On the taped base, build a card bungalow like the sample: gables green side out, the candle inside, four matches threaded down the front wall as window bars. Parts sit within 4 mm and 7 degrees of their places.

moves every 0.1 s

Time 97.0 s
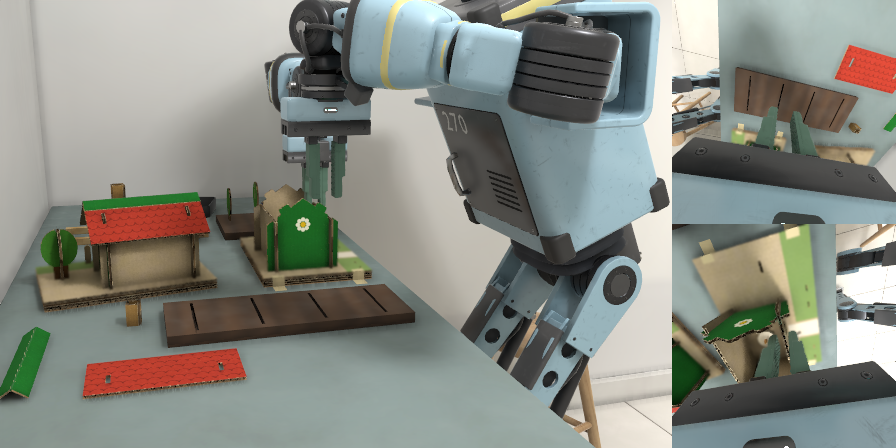C514 R492569558501600497596500529014e474515635 L497547476500600500404500472020e560505432

R500482501
R499476509
R498475520e500484522
R495486537e505489538
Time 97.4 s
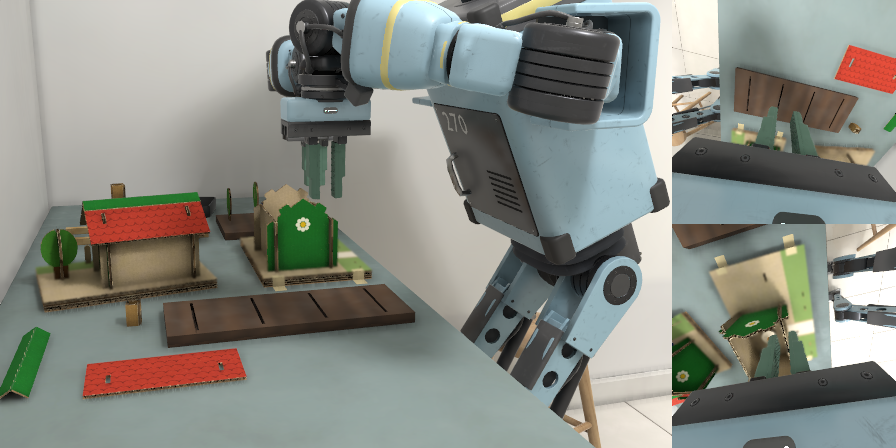C514 R492559563500600496596501529014e473510639 L497547476500600500404500472020e560505432

R493499551e511497553
R493508558
R494512557
R493512556501500500500
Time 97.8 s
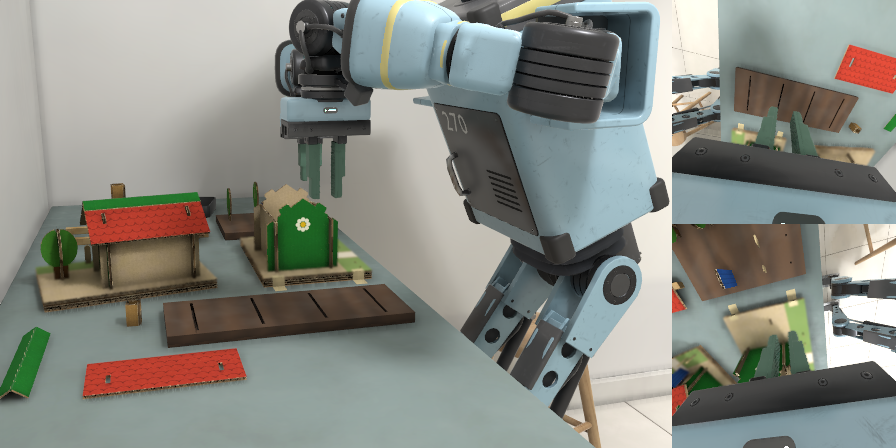C514 R488562588500600496596501529014e480510664 L497547476500600500404500472020e560505432

R493512557
R493512558
R493512557
R493512557501500501500
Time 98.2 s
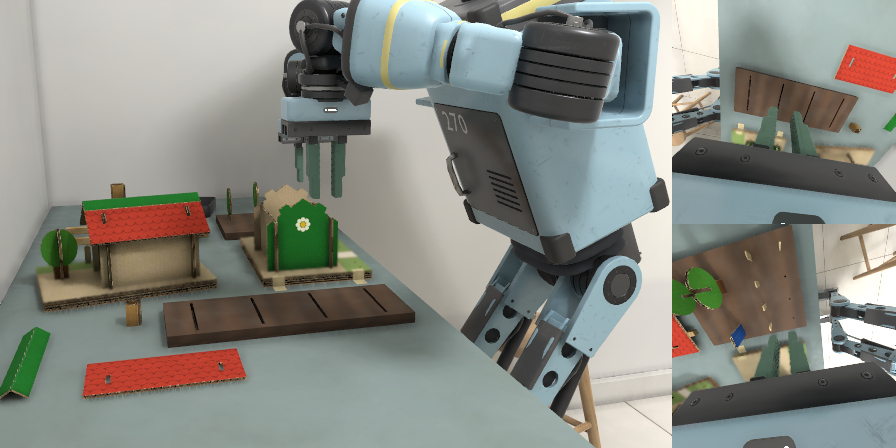C514 R485568613500600497596501529014e497511688 L497547476500600500404500472020e560505432

R493512556
R494512550
R495513543
R496516533
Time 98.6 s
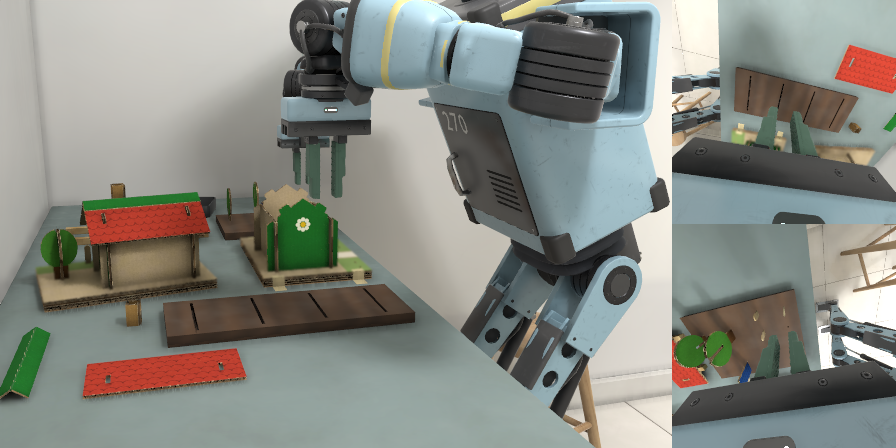C514 R482573633499600498596502529014e515509702 L498547476500600500404500472020e560505432

R497518522
R498516511501500500500
R499513504
R500508500
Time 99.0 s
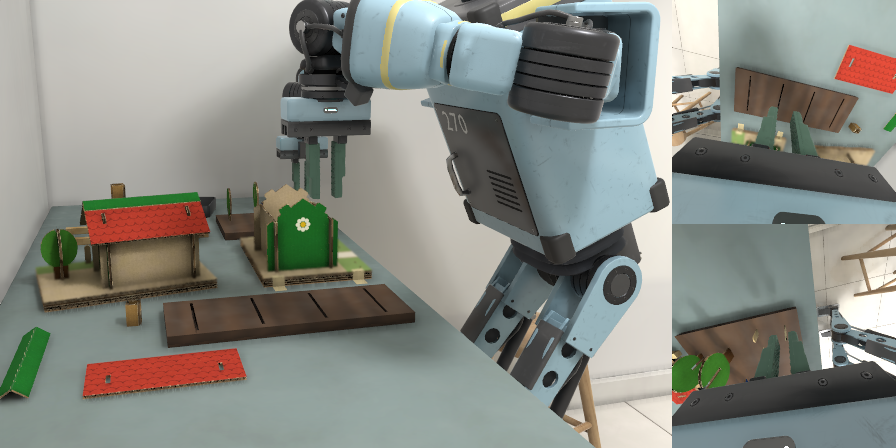C514 R481580638499600499596502529014e519509704 L497547476500600500404500472020e560505432

R500505500
hold
hold
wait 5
R501500499
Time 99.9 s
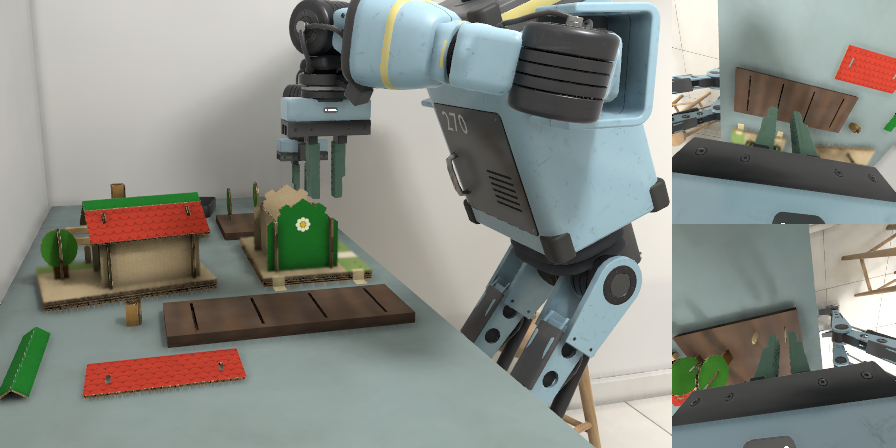C514 R481580638499600499596502529014e519509704 L497547476500600500404500472020e560505432

R502500498500500500486
hold
hold
hold
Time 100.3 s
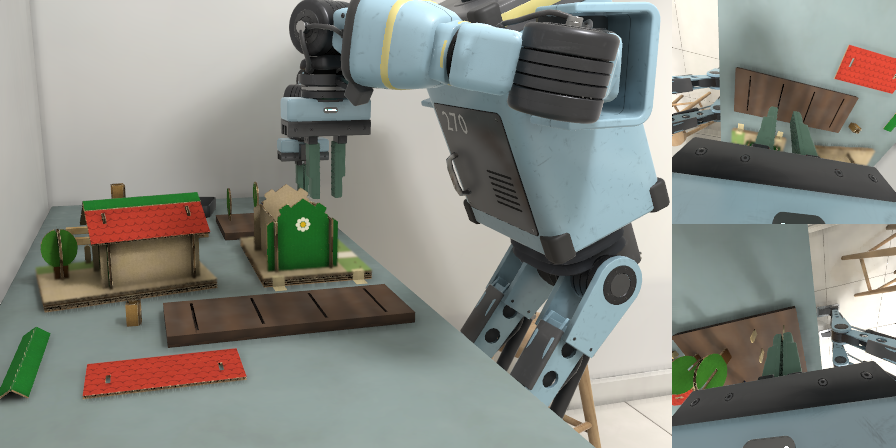C514 R481580637499600499596502529001e519509704 L497547476500600500404500472020e560505432

hold
hold
R500488500
R500477497
R502471483
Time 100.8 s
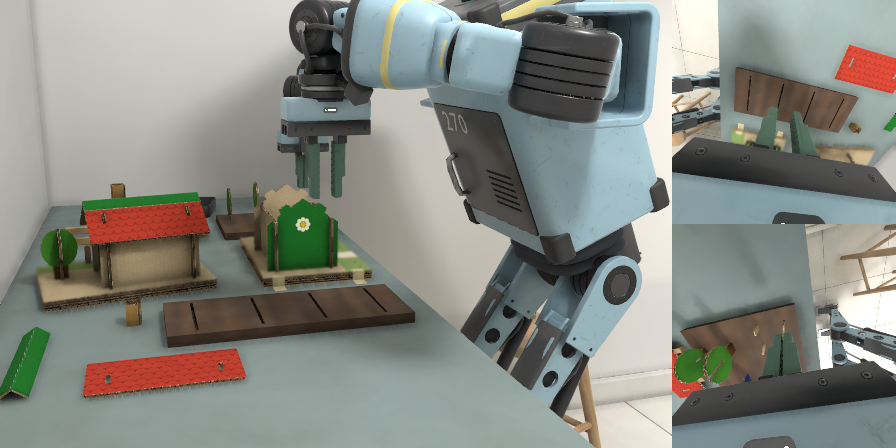C514 R482574636499600499596502529001e519508704 L498547476500600500404500472020e560505432

R504472466e473498486
R505475451
R506477442
R507479438499500499500
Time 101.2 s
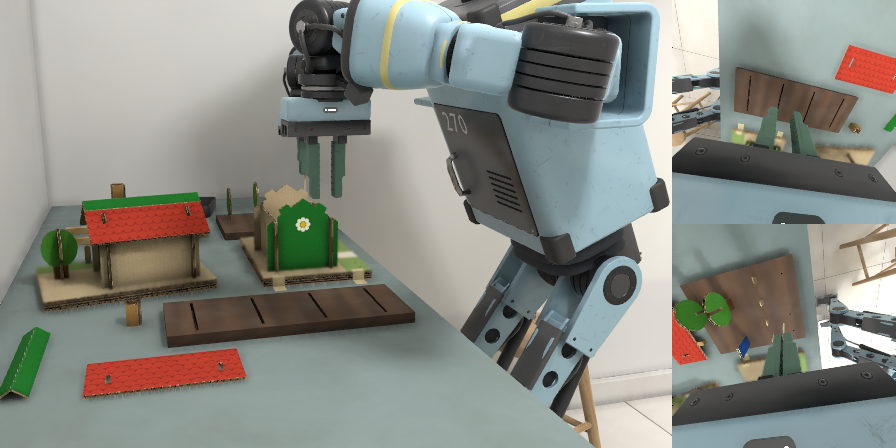C514 R485563614499600499596502529001e503508694 L497547476500600500404500472020e560505432

R507480438e450497449
R507480438e454494443
R507480438e459492439
R507480437e465491436
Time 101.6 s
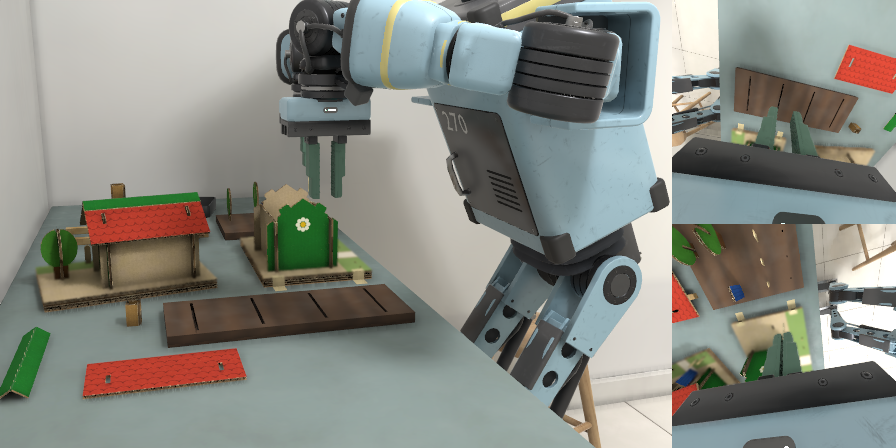C514 R488555588500600498596501529001e483506669 L497548476500600500404500472020e560505432

R507480439499500500500e473490437
R507481444e481491443
R506487451e488492450
R504497461e493495460
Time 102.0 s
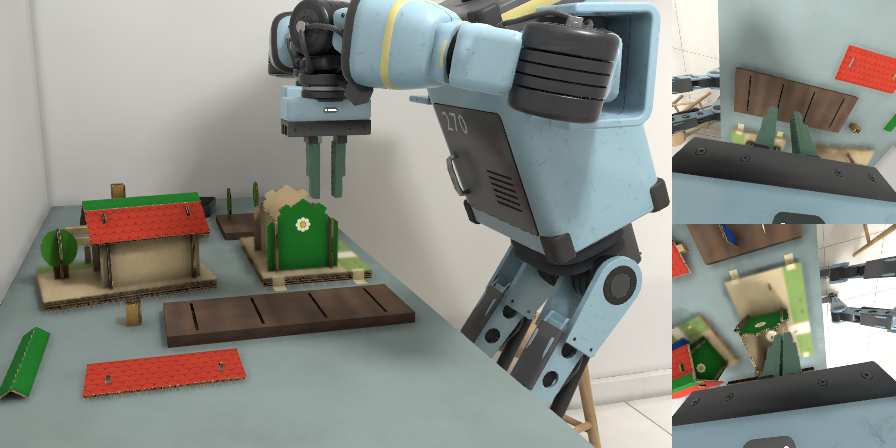C514 R491548565500600497596501529001e474502644 L497547476500600500404500472020e560505432

R503506472
R502512486
R501512495
R500509500499500500500
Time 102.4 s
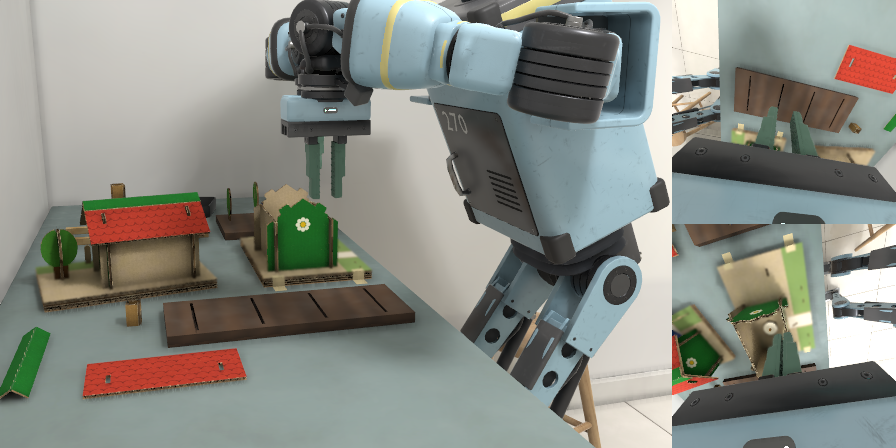C514 R492552559500600497596501529001e473504636 L497547476500600500404500472020e560505432

R499505500
hold
R500501500
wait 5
R500501501
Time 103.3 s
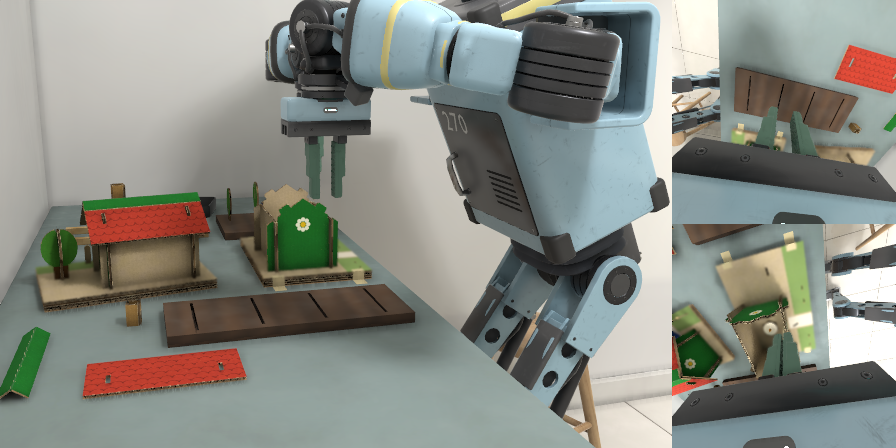C514 R492553559500600497596501529001e473504636 L497547476500600500404500472020e560505432

R500503502500500499500
R500504502
R500505501
R500505500
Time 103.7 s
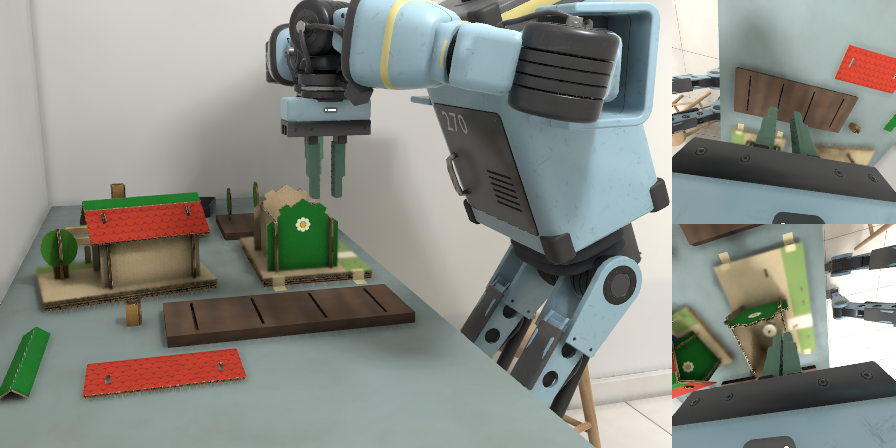C514 R492555560501600497596500529001e473506637 L497547476500600500404500472020e560505432

R500506499
R500506499
R500505500
R500505500
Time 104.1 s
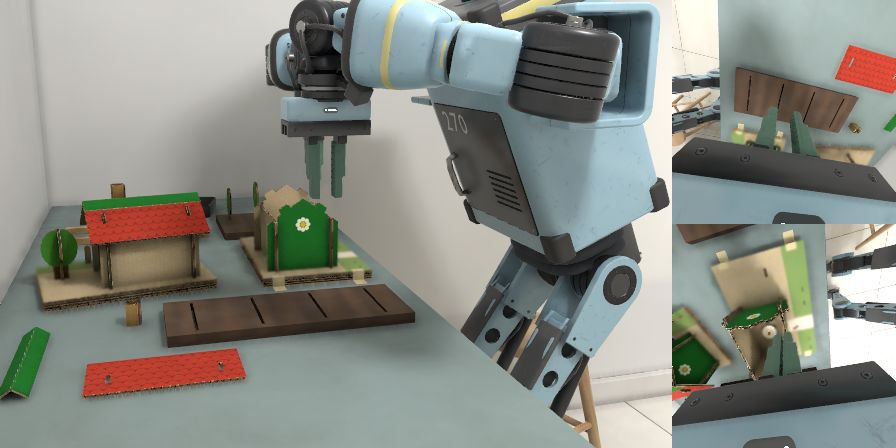C514 R492557560501600497596500529001e473507637 L497547476500600500404500472020e560505432

R500506500
R500506500
R500505500
R500505500
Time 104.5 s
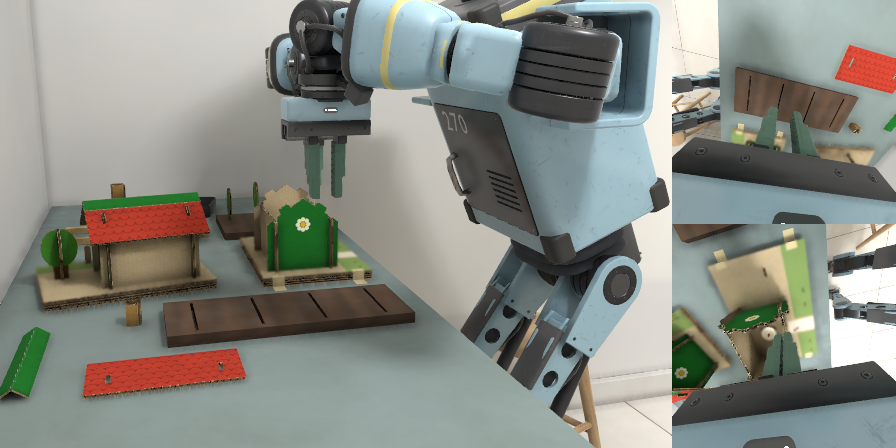C514 R492559559501600496596500529001e473508637 L497547476500600500404500472020e560505432

R500506500
R500506500
R500506500
R500505500
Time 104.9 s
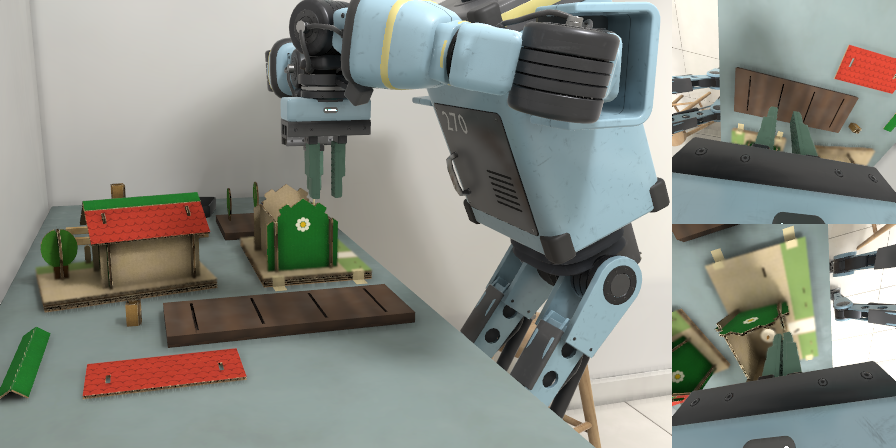C514 R492562559501600497596500529001e473510637 L497547476500600500404500472020e560505432

R500505500
R500505500
R500506500
R500506500
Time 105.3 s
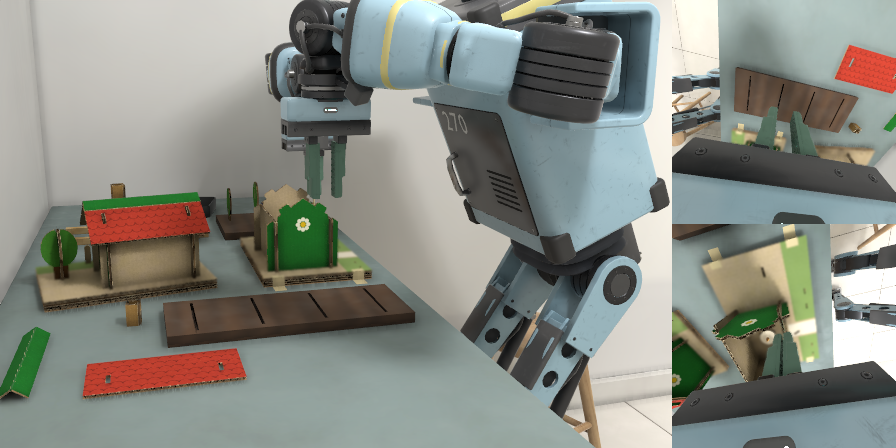C514 R492564559501600496596500529001e473511637 L497547476500600500404500472020e560505432

R500506500
R500505500
R500505500
R500506500
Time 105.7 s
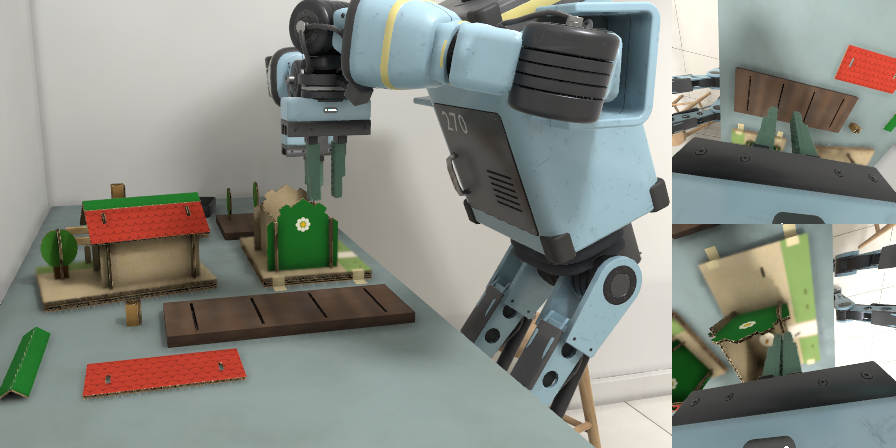C514 R492567559501600496596500529001e474513637 L497547476500600500404500472020e560505432

R500506500
R500504500
hold
hold
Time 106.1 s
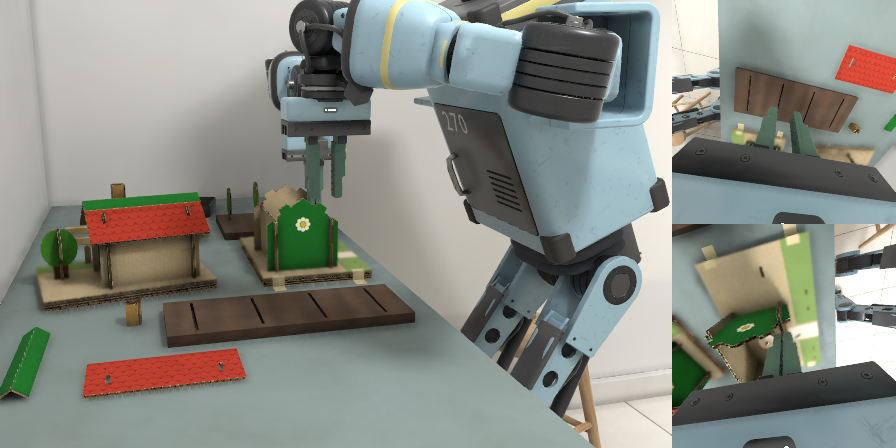C514 R492568559501600496596500529001e474514637 L497547476500600500404500472020e560505432

hold
R500500500500500500513
hold
hold
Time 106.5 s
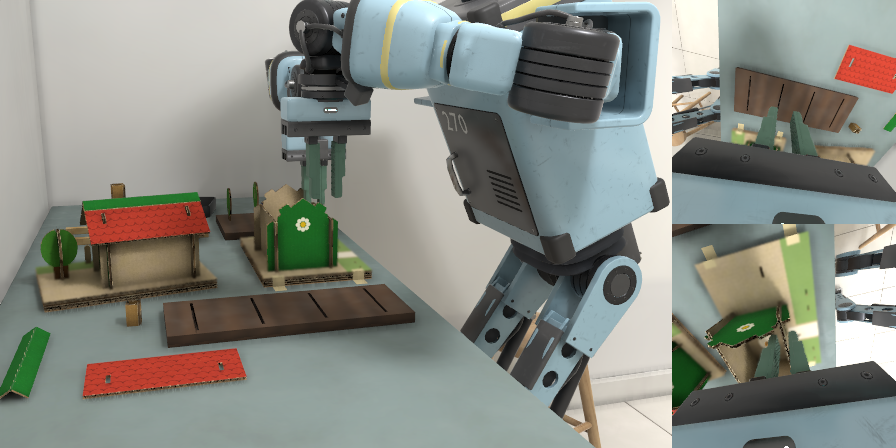C514 R492568559501600496596500529014e474514637 L497547476500600500404500472020e560505432

hold
hold
hold
R500488500
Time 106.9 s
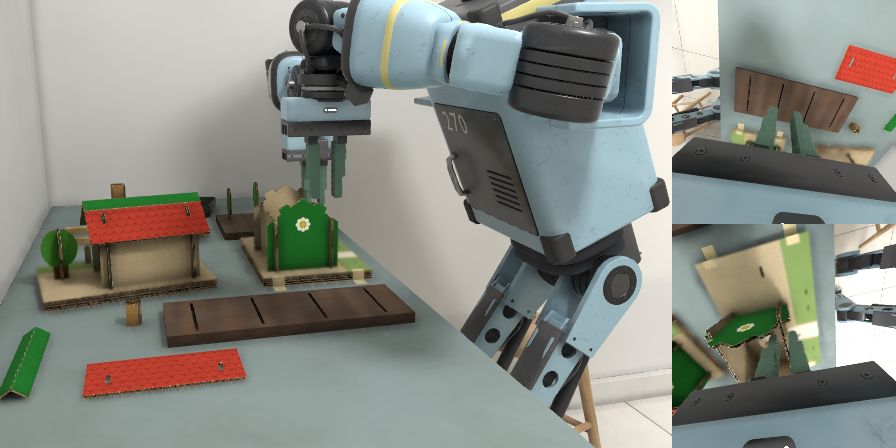C514 R492568559501600497596500529014e474514637 L497547476500600500404500472020e560505432

R499476501500500500506
R494471509
R488474519
R478488533501500501500e505489535
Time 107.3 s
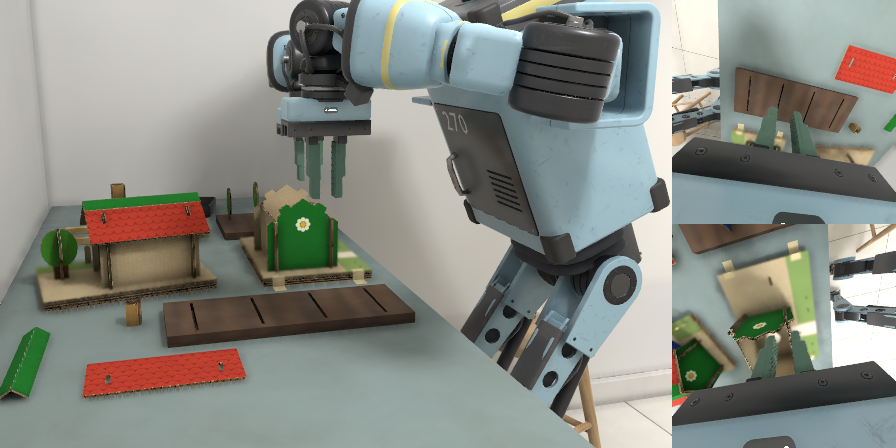C514 R488557565501600496596500529020e474508641 L498547476500600500404500472020e560505432

R470505544e510498546
R467515548e514505549
R468517548e517506546
R468518548501500501500
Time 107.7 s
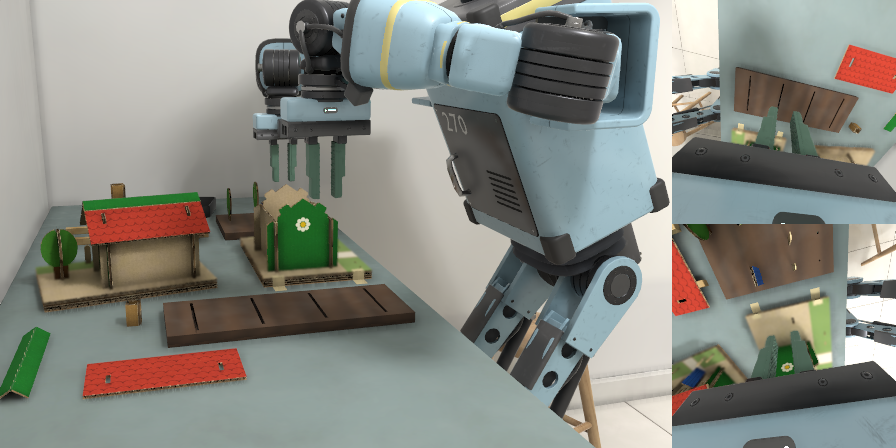C514 R474563585500600498596501529020e479509662 L497547476500600500404500472020e560505432

R469519546
R473522540501500501500
R477523533
R486525520
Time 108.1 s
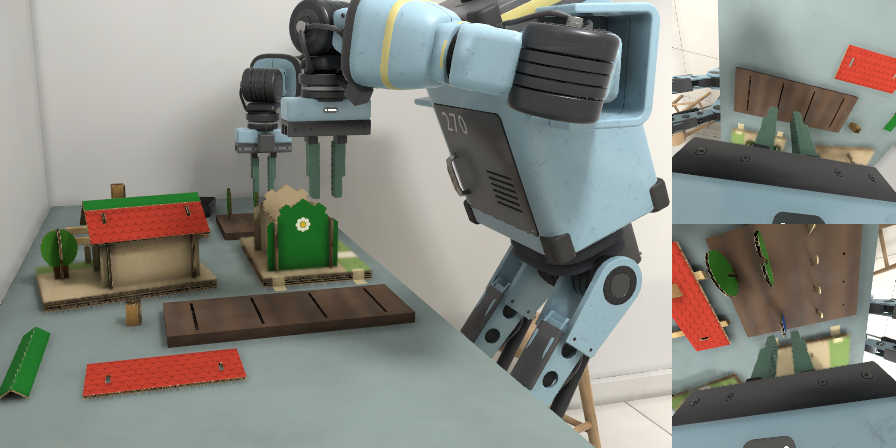C514 R462572601499600499596502529020e487512675 L497547476500600500404500472020e560505432

R494526509
R499522502
R500515500
R500509500e499500498
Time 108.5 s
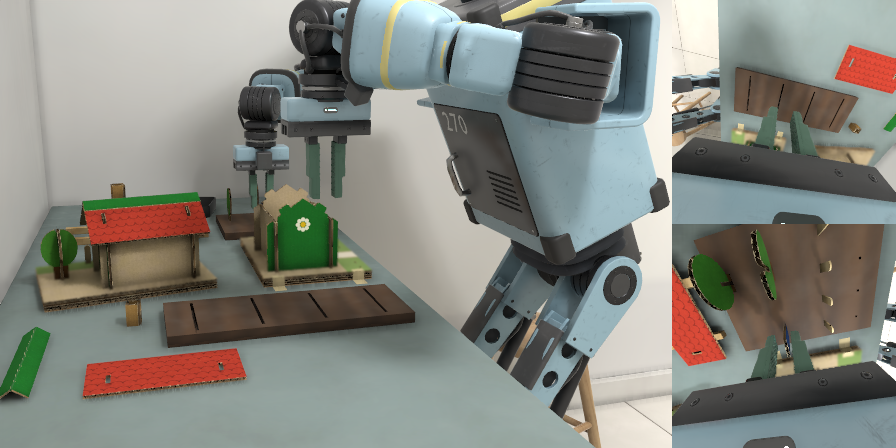C514 R462581602499600499596502529020e488516676 L497547476500600500404500472020e560505432

R500504500
hold
hold
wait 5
R501502501
